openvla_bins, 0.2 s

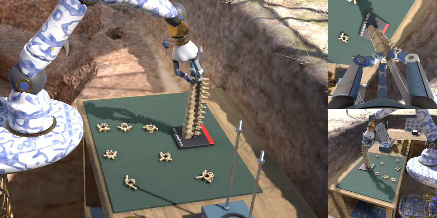R 96 -110 1824, 24 78 57, 94 -34 7, 19, tips 0 -7 145, 19 11 146, -20 12 146. Base. Camera 1110, 6 -85 -52

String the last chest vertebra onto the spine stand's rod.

128 128 128 128 128 128 8 128 128 128 128 128 128 128 128 128 128 128 128
